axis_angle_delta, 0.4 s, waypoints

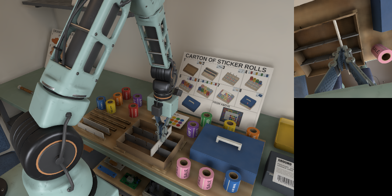R 435 -17 92, -1 0 -100, 3 -100 0, 2. Base. Camera -111 -341 664, 69 49 -53, 57 -82 -3

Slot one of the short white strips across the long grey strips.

position: 0.0 0.0 -2.7; rotation: -0.18 -0.96 0.24 0.1; gripper: 0.0
base: 0.0 0.0 0.0
